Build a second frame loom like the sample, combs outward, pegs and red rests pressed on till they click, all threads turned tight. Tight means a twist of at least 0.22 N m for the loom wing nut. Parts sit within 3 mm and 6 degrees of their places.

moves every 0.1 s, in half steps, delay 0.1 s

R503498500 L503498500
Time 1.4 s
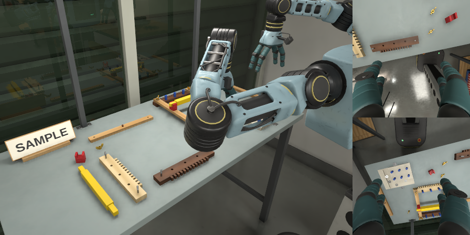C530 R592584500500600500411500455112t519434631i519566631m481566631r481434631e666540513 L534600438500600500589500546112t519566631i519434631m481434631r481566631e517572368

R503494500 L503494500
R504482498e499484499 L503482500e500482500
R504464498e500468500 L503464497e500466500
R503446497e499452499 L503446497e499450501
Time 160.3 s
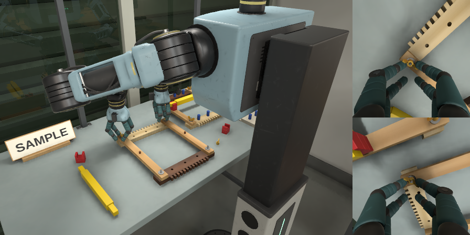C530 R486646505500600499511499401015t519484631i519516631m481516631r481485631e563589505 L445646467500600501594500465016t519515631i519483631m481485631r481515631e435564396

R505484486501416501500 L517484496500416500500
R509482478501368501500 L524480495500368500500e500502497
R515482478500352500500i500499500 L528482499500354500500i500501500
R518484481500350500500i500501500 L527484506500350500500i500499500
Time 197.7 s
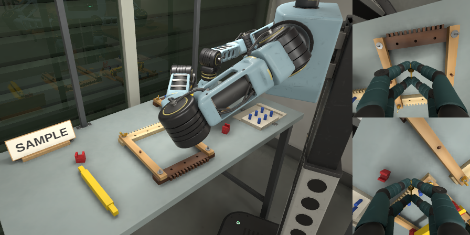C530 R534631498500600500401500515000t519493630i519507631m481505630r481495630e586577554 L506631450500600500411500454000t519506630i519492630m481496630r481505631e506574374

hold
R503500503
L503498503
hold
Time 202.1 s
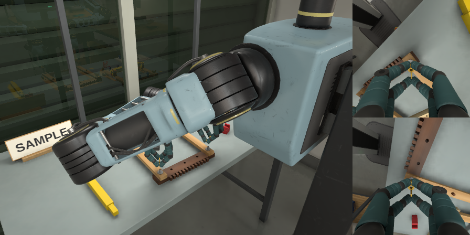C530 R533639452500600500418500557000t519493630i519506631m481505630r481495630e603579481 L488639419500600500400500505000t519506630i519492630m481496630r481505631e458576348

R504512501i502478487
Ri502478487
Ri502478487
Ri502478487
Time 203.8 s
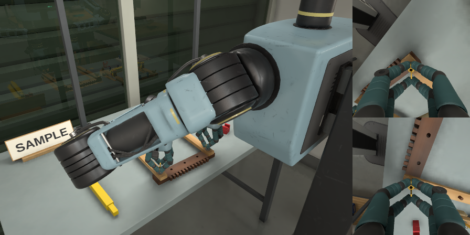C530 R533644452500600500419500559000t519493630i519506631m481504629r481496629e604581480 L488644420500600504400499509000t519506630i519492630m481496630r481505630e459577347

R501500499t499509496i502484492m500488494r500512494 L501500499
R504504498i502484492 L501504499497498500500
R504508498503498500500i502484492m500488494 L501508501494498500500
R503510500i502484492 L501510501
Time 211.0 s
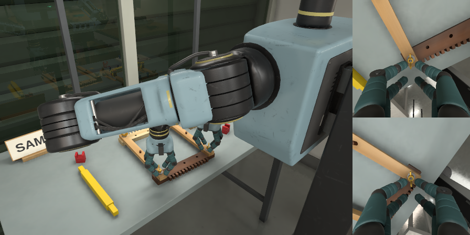C530 R532642446500600501599500484013t518485631i519515631m481515631r481484631e602586476 L490642414500600500593500536014t518515631i519485631m481485631r481515631e453563351

R527498503500348500500 L521496516500350500500e509526514
R524500509501350499500 L518498519500350500500e509524517
R523498513501350499500 L512500522500348500500
R519498518501350499500 L508500524500348500500
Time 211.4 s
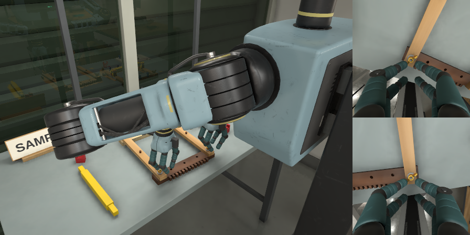C530 R535642447499600501581500558014t518485631i519515631m481515631r481484631e603581480 L492642417500600500541500591014t518515631i519485631m481485631r481515631e454566353

R514498521500350500500 L501500523500350500500
R509500522500350500500 L497498521500350500500
R502500524501350499500 L491500519500350500500
R498502523501348499500 L487502518500350500500
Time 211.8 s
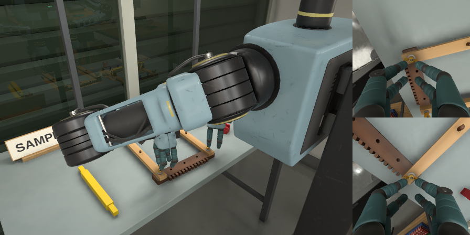C530 R537642451499600501496499600014t518485631i519515631m481515631r481484631e604572485 L492642421500600500446500584014t518515631i519485631m481485631r481515631e457572354

R491514522501348499500 L482514514500350500500
R489526517500364500500 L481526509500366500500e513524498
R495526506500448500500 L492526500500446500500
R505516494500542500500 L507516495500542500500
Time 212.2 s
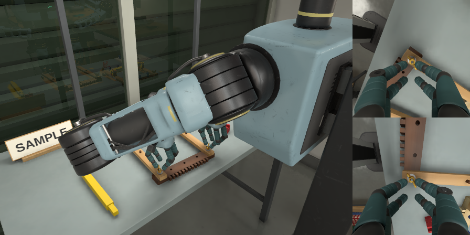C530 R536645454500600500429500570014t518485631i519515631m481515631r481484631e602568486 L489645423500600500403500525014t518515631i519485631m481485631r481515631e459576354

R512506481500614500500 L518506489501614501500
R513500477500644500500 L522500485501644501500
R507500474499650501500 L519500479501650501500
R502500474499652501500 L515498478500650500500
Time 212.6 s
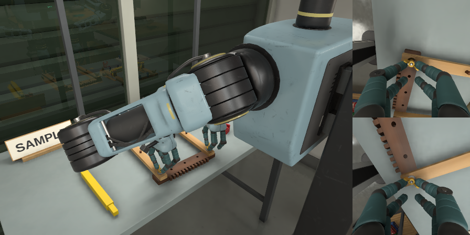C530 R537646452500600500483500599014t518485631i519516631m481515631r481484631e603572485 L491646422500600500436500577014t519515631i519485631m481485631r481515631e458575355

R496500475499650501500 L509500476500650500500t500501500e486468501
R491498478500650500500t501500500 L503500473500650500500
R486498479500650500500 L497500473500652500500
R481500482500652500500 L492498476500650500500
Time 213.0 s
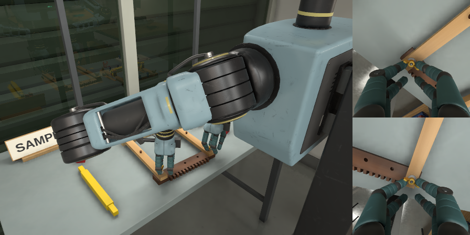C530 R536646448500600500565500576015t518485631i519516631m481515631r481484631e604579481 L492646418500600500518500598015t519516631i519484631m481485631r481515631e456570354

R478500488499652501500 L486498479500650500500t500499500
R477500493499652501500 L482498481500650500500
R476500500500650500500i500498500 L480500487500652500500i500501500
R478500504500650500500i500498500e493544461 L478500491500652500500e490468502
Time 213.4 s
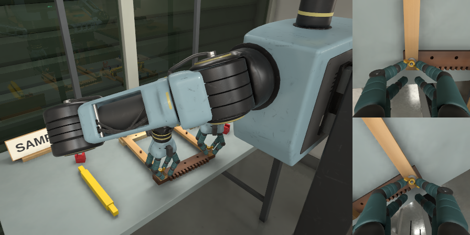C530 R532646446500600500600500497015t519485631i519516631m481515631r481484631e603586476 L490646414500600500588500548016t519516631i519484631m481485631r481515631e454565353

R479500511500650500500i500498499 L476500497500652500500t499499500
R482500516500652500500i500497499 L476498502500650500500i500501500
R488500519500652500500 L478500509500650500500
R492500520500642500500i500497499e502520477 L482500514500642500500i500502500
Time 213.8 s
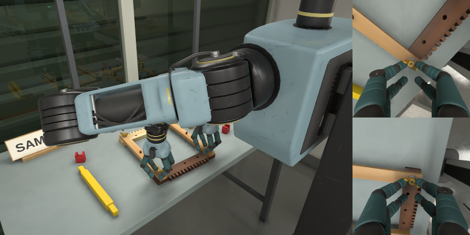C530 R528646449500600500551500414015t519485631i519516631m481515631r481484631e602594468 L485646414500600500588500452015t518515631i519484631m481485631r481515631e452559353

R498500514501602501500e502506491 L489498512500602500500
R500500508501554501500i500497499
L501500501501520501500t500499500
L503500500
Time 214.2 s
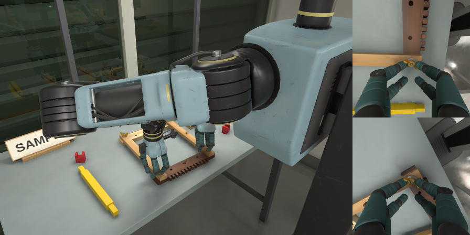C530 R528646450500600500509500400015t519484631i519516631m481515631r481484631e603595467 L484646416500600500559500419015t518516631i519485631m481485631r481515631e452557355

hold
Rt499500499i500497499
R503496494500472500500 L506496497500472500500
R502490486500426500500 L511490491500426500500
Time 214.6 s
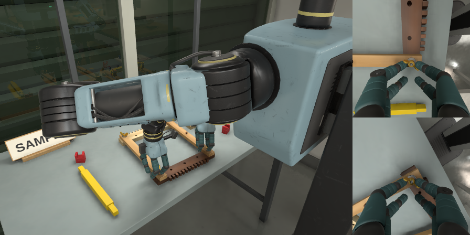C530 R528646450500600500509500400015t518484631i519515631m481515631r481484631e603595467 L484646416500600501558500419015t518515631i519484632m481485631r481515631e452557355

R508484480500382500500 L516486485500382500500
R512482478500358500500i500500499 L521482486500358500500e502512489
R519482479500352500500t501500501i500502501 L525482490499352499500t500501500
R522482485500350500500i500502501 L527482497500350500500i500499500
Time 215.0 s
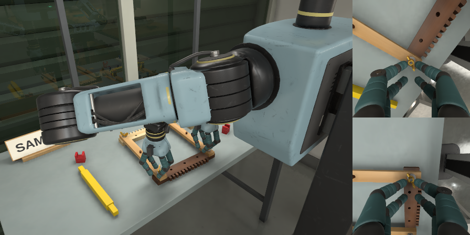C530 R529644447500600500569501427013t518484630i519513630m481515631r481484631e602591471 L486644414500600500596500471013t518515631i519485631m481485631r481515631e452559352

R525486490500350500500 L527486503500350500500
R528492496500348500500 L526492507500350500500
R527496500500348500500 L523498510500350500500
R527498506500348500500 L519500515500348500500e511526515
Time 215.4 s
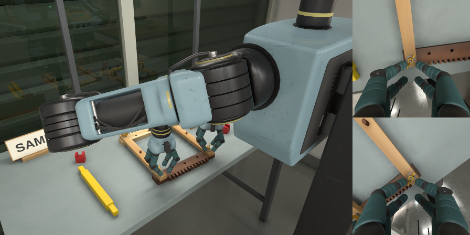C530 R533642446500600500598500518015t519484631i519515631m481515631r481484631e602582479 L491642415500600500577500564015t518516631i519485631m481485631r481515631e453564352

R523498510500350500500 L515500519500348500500
R521500516500350500500 L511498524500348500500
R515500519500350500500 L505498524500350500500
R511498524500348500500 L498500523500350500500
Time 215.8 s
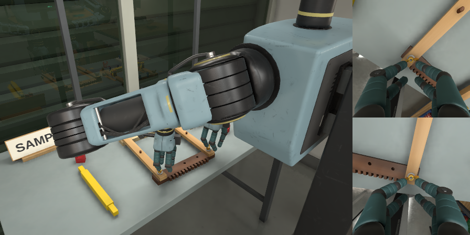C530 R537642448500600500557500582015t519484631i519515631m481515631r481484631e604577482 L493642418500600500509500600015t518516631i519484631m481485631r481515631e455567354

R505498524500348500500 L494500522500350500500
R501498523500348500500 L487500520500350500500
R494508522501350501500 L485506516500350500500e510520501
R490522520501350501500 L481520512500350500500
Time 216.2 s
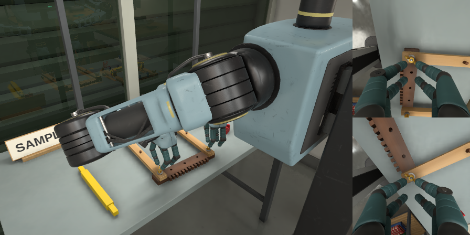C530 R537642452500600499472501596015t519484631i519515631m481515631r481484631e604570486 L491642422500600500429500570015t518516631i519484631m481485631r481515631e457572355

R492528512501402501500 L487528505500402500500
R501522499500496500500 L500522497501496501500
R509510487500584500500 L514512491501584501500
R513502480500634500500 L521502486501632501500
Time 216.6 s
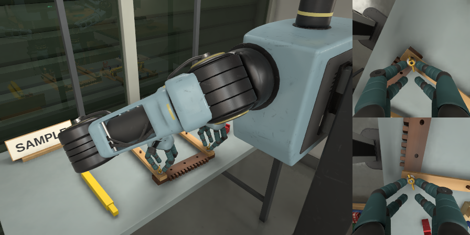C530 R536646454500600500435500576015t519484631i519515631m481515631r481484631e601568486 L489646423500600500406500535015t518516631i519484631m481485631r481515631e459575355

R510500477500648500500 L521500484500648500500
R505500474500650500500 L516500479500650500500
R497500473499650499500 L510500477500650500500
R490500475500652500500 L505498474500650500500t500499500e486468498
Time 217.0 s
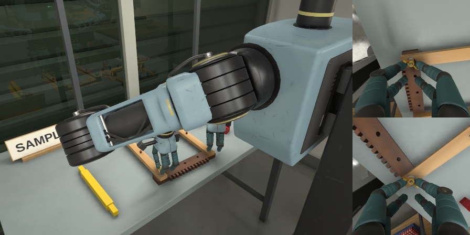C530 R537646450500600500515500599015t519484631i519515631m481515631r481484631e604574484 L492646420500600500464500593016t518516631i519484631m481485631r481515631e457572355

R488500478500652500500 L500498473500650500500e484466496
R482500481500652500500 L495500473500652500500e486466495
R480500487500652500500 L489500476500652500500t500499499i500501499e487468493
R477500490500652500500 L484500479500650500500
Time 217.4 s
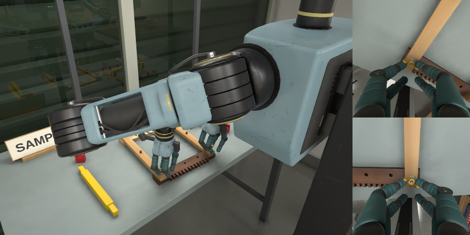C530 R535646447500600500586500551016t519484631i519516631m481515631r481484631e603581480 L492646416500600500550500587016t519516632i519484631m481485631r481515631e455567355

R477500495500652500500t500501499 L479500484500650500500
R477500501500650500500i500498499 L478498488500650500500
R479500508500650500500 L477498495500652500500
R479500514500650500500 L476498500500650500500t500499500i500502500
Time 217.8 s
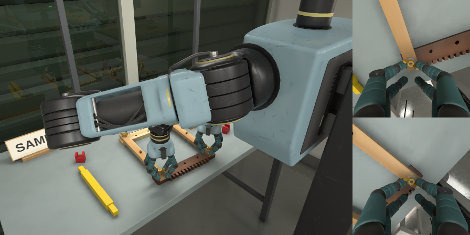C530 R531646446500600500594500465016t519485631i519516631m481515631r481484631e602588474 L489646414500600500599500516016t519516631i519484631m481485631r481515631e453562353

R484498518500652500500 L478498507500650500500e495472514
R490500520500652500500i500497499 L481498512500650500500e497472521
R496496513500598500500t499501500 L491496510500598500500t500499500
R503492500501504501500 L503490500500504500500
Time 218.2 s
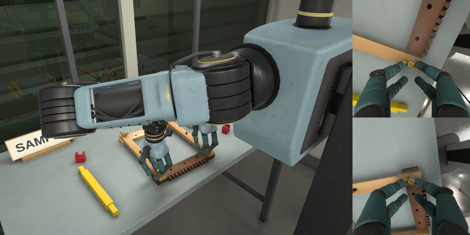C530 R528646449500600499532499405015t519485631i519516631m481515631r481484631e602593469 L484646415500600500576500435015t519515631i519484631m481485631r481515631e452557354

R507484487501416501500 L514486491500418500500i500502499
R512482481501368501500t500501500 L522482488500368500500
R518482481500352500500t501500500i500499500 L525482490499354501500i500501500
R523484483500350500500i500501501 L525482496499350501500t500501500i500499500
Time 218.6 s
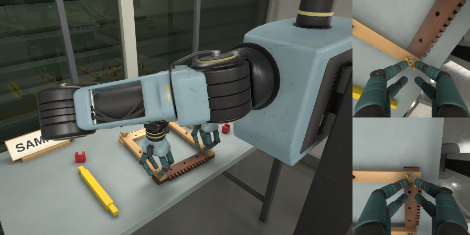C530 R529644447500600500568500427012t518485631i519514630m481515631r481484631e602591471 L486644414500600500596500471013t519515631i519486631m481485631r481515631e452557353

R526486489500350500500 L527486503500350500500
R527490495500350500500e507464531 L524492509500348500500e506520508
R527496500500350500500t500499500 L523496513500348500500
R527498506500350500500 L519498518500348500500
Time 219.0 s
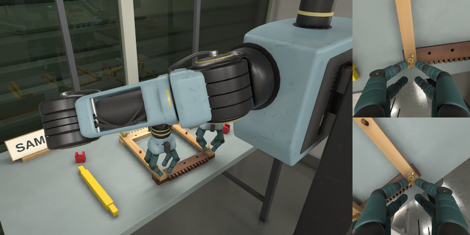C530 R533642446500600500600500506014t519485631i519515631m481515631r481484631e602585477 L490642414500600500583500556015t519515631i519485631m481485631r481515631e453561353

R523500510500348500500 L515500519500350500500
R521500516500348500500 L509500522500350500500
R516500521500350500500 L504500522499350501500
R512498522500350500500 L500498524500350500500
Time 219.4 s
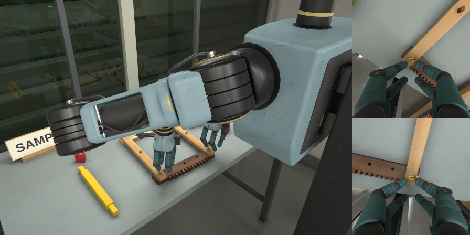C530 R537642448500600500558500582015t519484631i519515631m481515631r481484631e604578482 L492642418500600500509500600015t519516631i519485631m481485631r481515631e454566355

R507498522500350500500 L494498522500350500500e510522509
R501500523500350500500 L488500519500348500500e510520507
R494508522500350500500 L484508515499348501500
R490522520500350500500 L481522512500350500500
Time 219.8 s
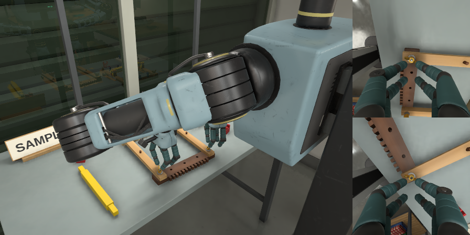C530 R537642452500600500474500596015t519484631i519515631m481515631r481484631e604571485 L491642422500600500428500570015t519516631i519485631m481485631r481515631e456570356

R492526512 L487528505
R501522499500496500500 L500522497501496501500
R509510487500584500500 L514510491501584501500
R513504480500632500500 L522502488501634501500
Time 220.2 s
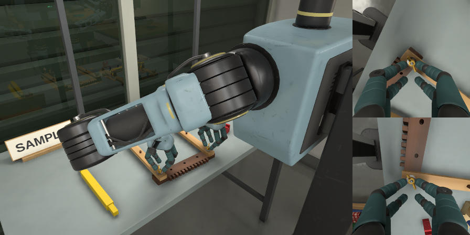C530 R536646453501600500444501583015t519484631i519515631m481515631r481484631e602570486 L490646423500600500409500542015t519516631i519485631m481485631r481515631e458574355

R510500477500648500500 L521498484500648500500
R505500474500650500500 L516500479500650500500e488472508
R497500473500652500500 L510500477500650500500e486468503
R492500476500650500500 L505500474500650500500
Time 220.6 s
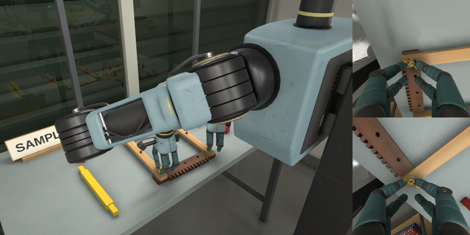C530 R537646449500600499527500596015t518484631i519516632m481515631r481484631e604576483 L492646420500600500474500597016t519516631i519484631m481485631r481515631e456569356

R488500478500650500500t500501500 L500498473500652500500t499499500
R482500481500650500500i500499499 L495498473500652500500
R479500484500652500500 L489500476500652500500
R477498490500652500500 L485500481500650500500i500501501
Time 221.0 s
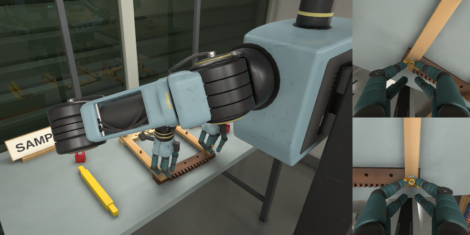C530 R534647446500600499592500540016t518485631i519517631m481515631r481484631e603583478 L492646416500600500559500581015t518516631i519484631m481485631r481515631e454565355

R477498495500652500500i500498499 L481500485500650500500e490468499
R476500502500650500500 L478498488500650500500e490464502
R479500508500650500500i500497499 L476500494500650500500t500499500i500502500
R481500512500650500500t500500501 L476500500500652500500
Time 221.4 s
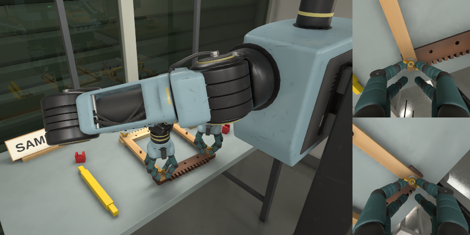C530 R530646446500600499589500454016t518485631i519517631m481515631r481484631e602590472 L488646414500600500600500506015t518515631i519484632m481485631r481515631e452559354

R484500518500650500500i500496499 L478500507500652500500i500502499
R490500520500650500500 L481498512500652500500i500502499
R495500517500624500500e501516482 L485498513500624500500
R499500513500578500500e498504496 L493498510500578500500
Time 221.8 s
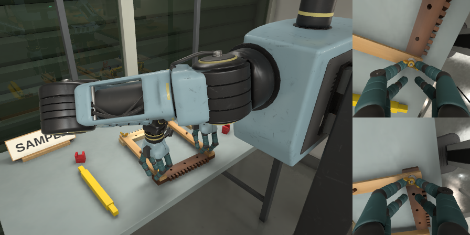C530 R528647449500600499524500403015t518484632i519516631m481515631r481484631e603595467 L484646415500600500569500428015t518515631i519484632m481485631r481515631e452555356

Rt501501499i500497499 Li500502499
R501498501
Ri500497499
Rt500501499 Li500502499
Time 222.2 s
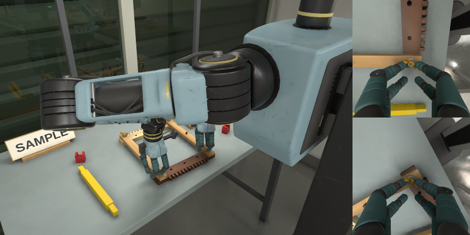C530 R528647450500600500509500400015t519484631i519515631m481515631r481484631e603595467 L484646416500600500558500418015t518515631i519485631m481485631r481515631e452555357

hold
Lt501500499
R503496494500474500500 L505496494501472501500
R504490487501428499500 L511492488500426503500
R508484480501384499500 L518486484499382501500
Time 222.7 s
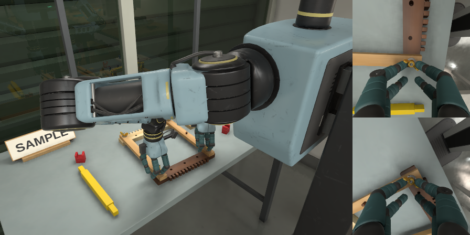C530 R528646450500600500523500403013t519485631i519514631m481515631r481484631e602594468 L484646415500600500569500428014t519515630i519485631m481485631r481515631e452555356

R513482477501360499500 L523482486500360500500t499500501e501512487
R519482479500352500500i500501501 L525482490500352500500i500499500e502514491
R522484485500350500500i500502501 L527484497501350501500e503514497
R525486490500348500500t500500501 L527488503500348500500
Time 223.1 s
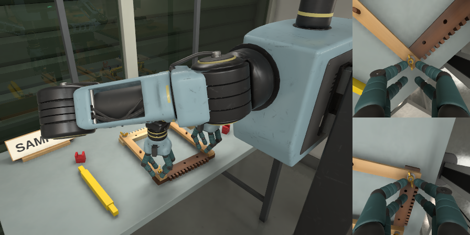C530 R530643447500600501582500443012t519485631i519514631m481515631r481484631e601589473 L488643413500600500600500493013t518515631i519486631m481485631r481515631e452557354

R527492495500348500500 L526492507500348500500
R527496500499350499500 L522496512500350500500
R527498506499350499500 L519498518501350501500
R525498512500350500500 L516500521501350501500
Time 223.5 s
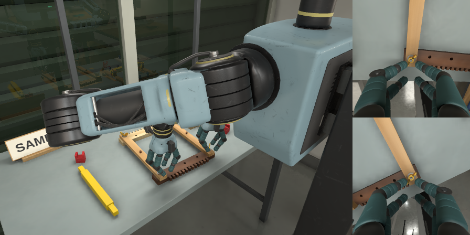C530 R534642446500600500592500539013t519485632i519515631m481515631r481484631e602580480 L492642415500600500560500580014t518515631i519485631m481485631r481515631e453562355

R521500516500348500500 L509500522501350501500e510526512
R516500521500350500500 L504500522500350500500e510522512
R511498521500350500500 L498498523500350500500
R507498522500350500500 L494498522500348500500
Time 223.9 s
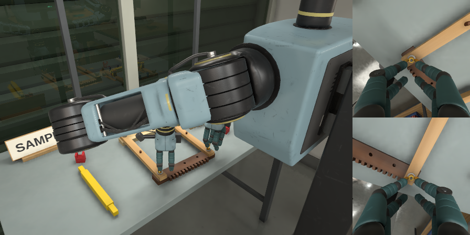C530 R537642449500600500539500592013t519485632i519515631m481515631r481484631e603575483 L493642419500600500487500599014t518515631i519485631m481485631r481515631e455566356

R501498523500348500500 L488498522501348501500
R495508523501348499500 L485506516501350501500
R490522520501348499500 L479522511501350501500
R492528512500402500500 L486528503501402501500
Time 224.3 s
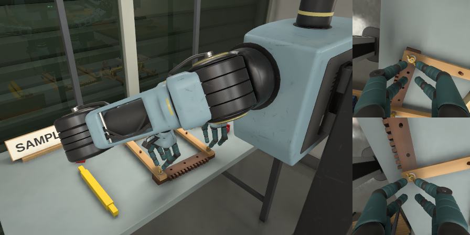C530 R537643453500600500453500588013t519485632i519515631m481515631r481484631e603568486 L491643423500600500415500553014t518515631i519485631m481485631r481515631e457570356

R500522497500496500500 L500522497500496500500e503506503
R509510487500584500500 L515510492500584500500e495488509
R513502480500634500500 L522502488500634500500e491478513
R510500477500648500500 L521500484500648500500e489476509
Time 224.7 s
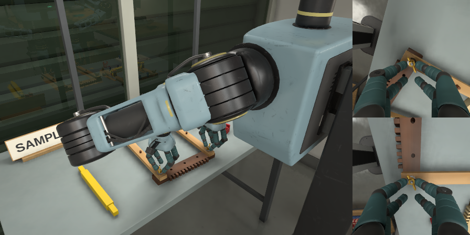C530 R537646453501600500452500588013t519485632i519515631m481515631r481484631e601569486 L490646422500600500414500552014t518515631i519485631m481485631r481515631e458573356

R505500474500650500500 L516500479500650500500e489474503
R499500475500652500500 L510500477500650500500e489474500
R493500475501652501500 L505500474500650500500t500500499e489472498
R488500478501652501500 L500500473499650499500
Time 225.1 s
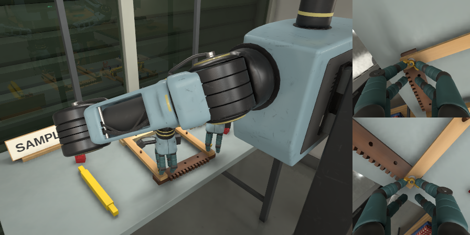C530 R537646449501600500537500593014t519485632i519515631m481515631r481484631e603575483 L493646419499600500486500599015t518515631i519485631m481485631r481515631e456568357

R482500481500650500500t500500499 L495500473499650499500
R480500487500652500500 L489498476499650499500i500500501
R477500490500652500500 L484498479500650500500t500499500
R477500495501652501500 L482498484500650500500e491468498
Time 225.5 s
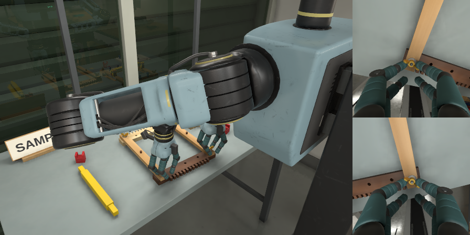C530 R534646446501600500596499530015t519485631i519516631m481515631r481484631e603582479 L491647415500600500567500574016t519516631i519484631m481485631r481515631e454564356

R477500501501650501500 L478500488500652500500e492466500
R479500508501650501500i500499499 L477500495500652500500i500501500
R481500512500650500500i500498499 L476500500500652500500
R484500518500652500500 L478498507499650501500
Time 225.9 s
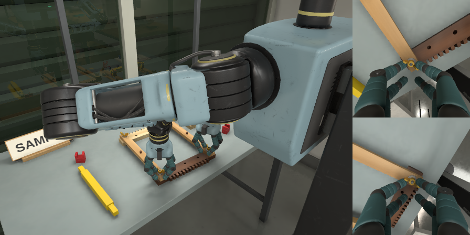C530 R530647447500600500583500445016t519485631i519516631m481515631r481484631e602589473 L488647413500600500600500494015t519515631i519484632m481485631r481515631e452558355

R490500520500652500500e504538460 L481498512499650501500
R495496514501598501500 L489496509499598501500i500502499
R501490499501504501500 L500490500500504500500
R505484486501416501500i500498499 L514486491500416500500i500502499
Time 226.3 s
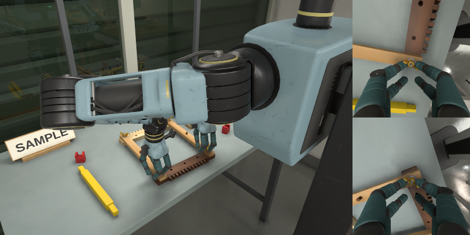C530 R528646449500600500527500404015t519484631i519516631m481515631r481484631e602594467 L484646415499600500572500431015t519515631i519484632m481485631r481515631e452554357

R512482481500368500500 L522482488500368500500i500502499e499510486
R518482481500352500500 L525482490500354500500i500501500e501512490
R523484483500350500500i500500501 L527482497501350501500i500499500e501512496
R526486489500348500500i500501501 L527488503500350500500i500499500
